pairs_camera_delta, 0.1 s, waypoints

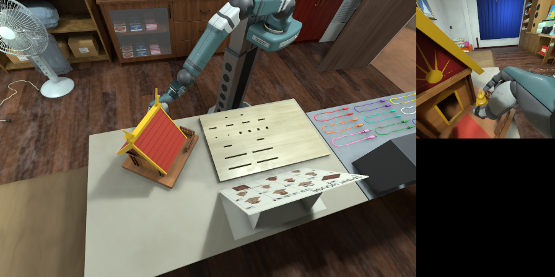R -227 -67 842, -8 98 20, -100 -7 -6, 27, tips 15 18 124, 15 76 126, 6 43 74. Base. Camera 1588, 8 -54 -84

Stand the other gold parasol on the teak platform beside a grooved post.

position x=+1 y=-11 z=-17 rotation rx=+0.1 ry=+0.7 rz=+0.2 grip=+1 thumb thumb_x=+0 thumb_y=-1 thumb_z=+0 index index_x=+0 index_y=+0 index_z=+0 middle middle_x=+0 middle_y=+0 middle_z=+0 | base forward=+0 left=+0 turn_left=+0.0
